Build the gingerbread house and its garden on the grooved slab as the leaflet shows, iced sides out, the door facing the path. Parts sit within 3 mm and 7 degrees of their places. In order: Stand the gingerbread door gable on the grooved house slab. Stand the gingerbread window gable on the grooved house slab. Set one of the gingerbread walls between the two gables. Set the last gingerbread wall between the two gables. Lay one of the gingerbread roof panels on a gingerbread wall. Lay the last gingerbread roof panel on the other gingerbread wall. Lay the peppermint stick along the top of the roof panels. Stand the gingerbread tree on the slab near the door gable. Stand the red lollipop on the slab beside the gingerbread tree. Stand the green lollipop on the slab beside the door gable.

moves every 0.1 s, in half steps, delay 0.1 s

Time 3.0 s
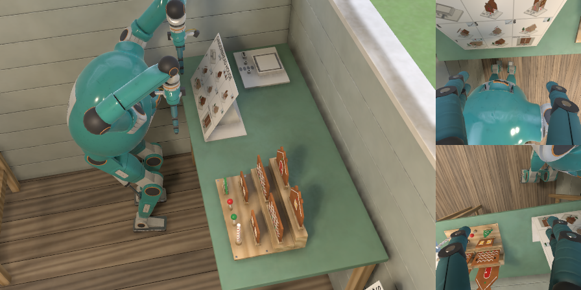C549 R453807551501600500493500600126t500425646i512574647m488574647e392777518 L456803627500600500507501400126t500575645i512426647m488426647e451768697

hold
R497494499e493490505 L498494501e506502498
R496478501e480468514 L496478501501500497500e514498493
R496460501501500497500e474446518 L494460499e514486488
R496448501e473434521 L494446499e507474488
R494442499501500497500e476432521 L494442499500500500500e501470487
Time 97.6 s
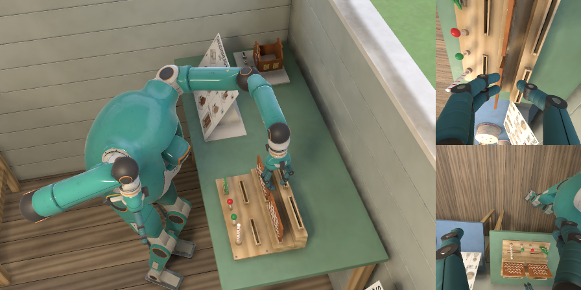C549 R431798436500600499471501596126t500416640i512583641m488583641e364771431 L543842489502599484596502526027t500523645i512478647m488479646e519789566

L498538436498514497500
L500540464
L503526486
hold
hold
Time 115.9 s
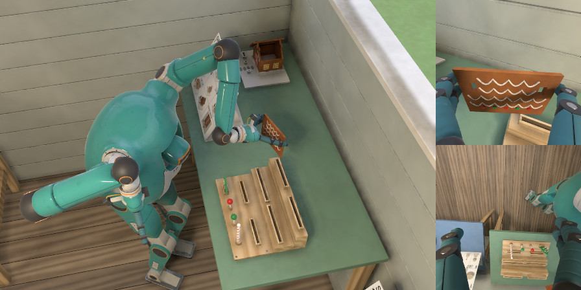C549 R431798436500600500471500596126t500416640i512583641m488583641e364771431 L547835557584536541547490412126t500584640i512415639m488416640e505753581

L532510604490474510500e530514608
L530506603490474507500e523518615
L525508604490476507500e516526615
L523506605488476508500e506534622
L523508605488474508500e499542626
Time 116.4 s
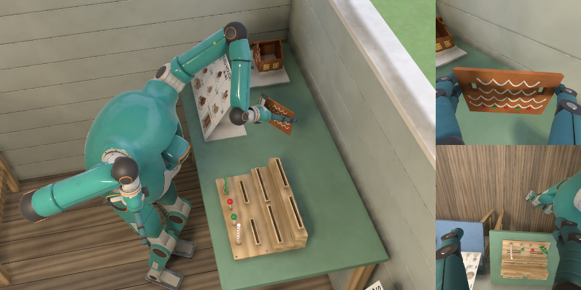C549 R431798436500600500471500596126t500416640i512583641m488583641e364772431 L555837586569547554567486427126t500584640i512415639m488416640e510759613

L522508606488474508500e487540616
L519506606488474508500t500491504i500509504e477540605
L516508605488474508500e471542600
L515506606487474506500e466544591
L512508606488474508500e462540582
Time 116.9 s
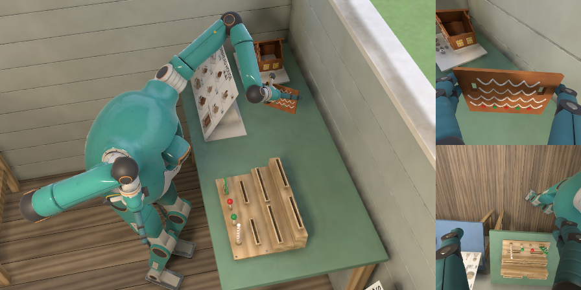C549 R431798436500600500471500596126t500416640i512583641m488583641e364771431 L560839616550559563584485448126t500584640i512415640m488416640e504771643

L509508608488474508500
L506508608488474508500
L503506607487474509500
L501504608487474509500
L500504609488472508500
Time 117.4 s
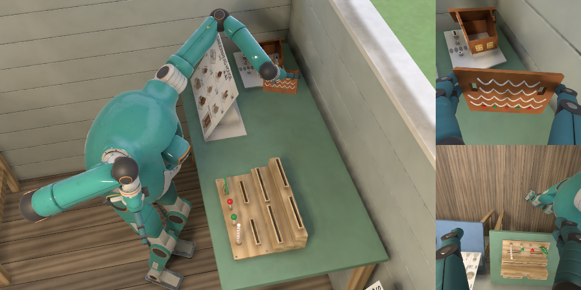C549 R431798436500600500471500596126t500416640i512583641m488583641e364771431 L562842646528570566595488472126t500584640i512416640m488416640e493779659

L499506608488472508500
L496504607488474508500
L494502608487474506500
L491502608488474508500
L490504606488474508500
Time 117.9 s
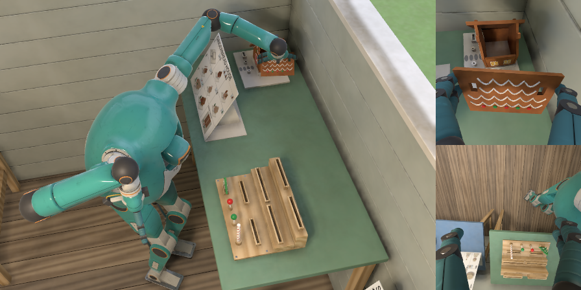C549 R431798436500600500471500596126t500416640i512583641m488583641e364771431 L560843676505579561600494499126t500584640i512416640m488416640e488783664

L488514603488474508500
L490522594490476507500
L491528572495486503500
L493528546
L494518523
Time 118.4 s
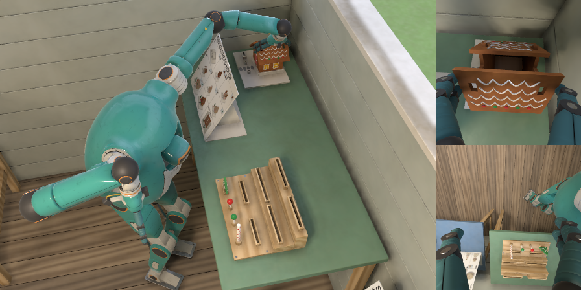C549 R432798436500600500471500596126t500416640i512583641m488583641e364771431 L557849700489584553598502518126t500584640i512416640m488416641e490786663

hold
hold
Li500509505m500506503
hold
L499500503497500499500
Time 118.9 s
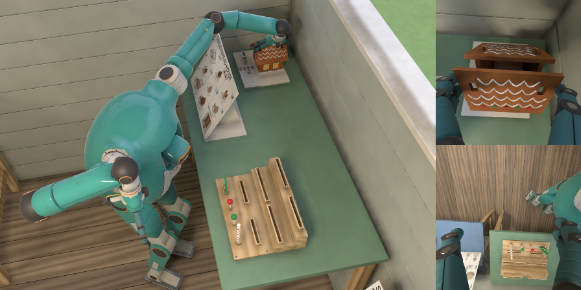C549 R431798436500600500471500596126t500416640i512583641m488583641e364771431 L557850702489584554598501518126t500584640i512415640m488416640e490786663

L501502504494500499500
L499502506
L499504506497498499500
L498504508
L500506507
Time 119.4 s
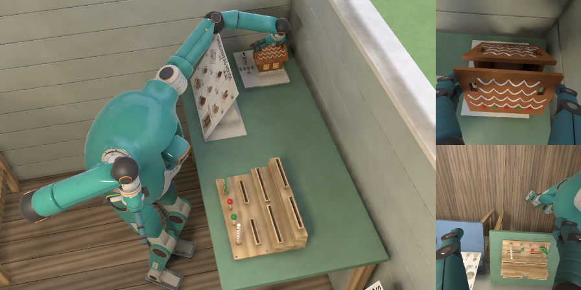C549 R431798436500600500471500596126t500416640i512583641m488583641e364771431 L557851703489585551598501519126t500584640i512415640m488416641e490786663

L499508506
L497508507
L497508509
L498508511
hold
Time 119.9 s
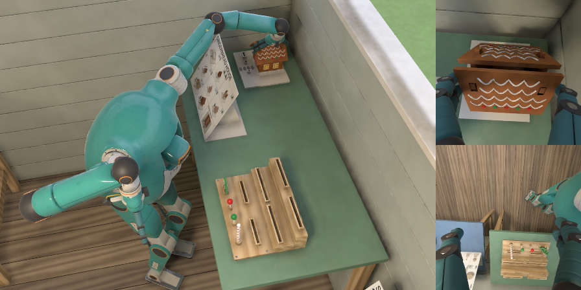C549 R431798436500600500471500596126t500416640i512583641m488583641e364771431 L556853706489585551598501519126t500584640i512415640m488416641e491787663

hold
hold
L500500500t500495502i500504502m500503501
Lt500499500i500500501m500500501
Lt500501499i500498499m500498499
Lt500503498i500498498m500497498
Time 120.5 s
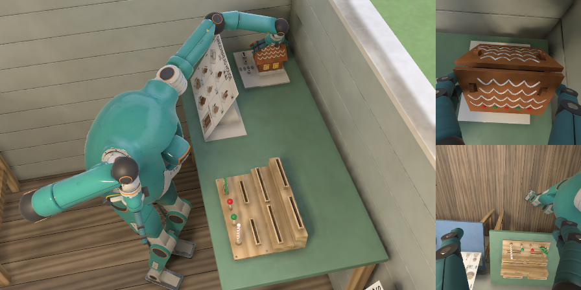C549 R431798436500600500471500596126t500416640i512583641m488583641e364771431 L556854706489585551598501519126t500585639i512413640m488415640e491787663

Lt500504497i500497497m500497497
Lt500509494i500492494m500492494
Lt500510492i500490493m500489493
Lt500509493
Lt500505496
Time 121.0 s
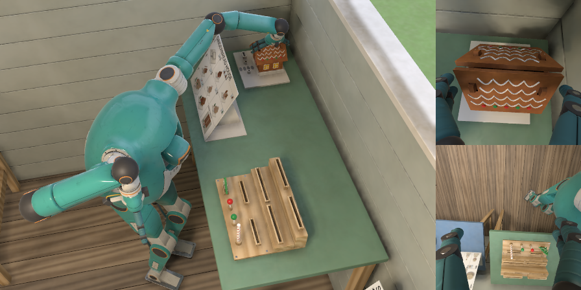C549 R431798436500600500471500596126t500416640i512583641m488583641e364771431 L556854706489585551598501519126t500594632i512405633m488405634e491787663

Li500498499
L501492494
L503476486
L504466478
L503462476
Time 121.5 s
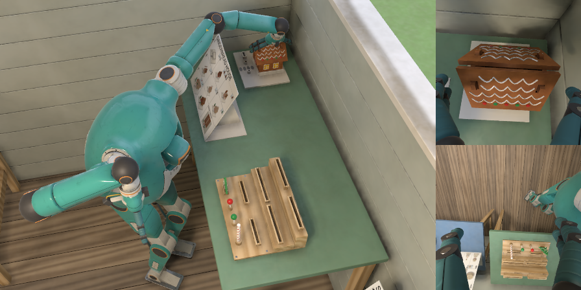C549 R431798436500600500471500596126t500416640i512583641m488583641e364771431 L557850704489586551598501519126t500598629i512402632m488402632e490786664

L503470483
hold
L502498499
hold
hold
